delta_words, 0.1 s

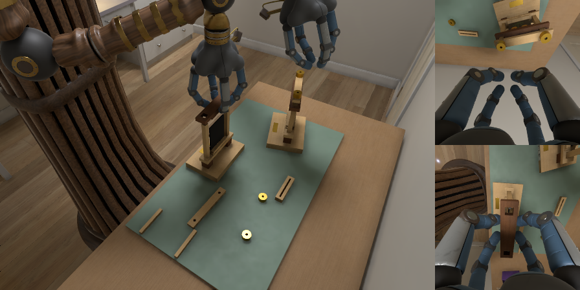R -7 487 640, -1 100 0, 27 0 -96, 39, tips 0 -29 178, 30 5 177, 4 29 177, -29 -3 177. L 255 391 693, 33 92 -21, -24 29 93, 26, tips 0 23 178, 23 0 179, 0 -23 179, -23 0 179. Base. Camera 720, -1 72 70, 100 2 0

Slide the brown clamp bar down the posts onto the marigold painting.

R right 1 down 10 away 1 cw 1 close 15t501512494i488486495m487489494r511512495 L right 0 open 1t500501500i500500500m500500500r500500500 B500500500
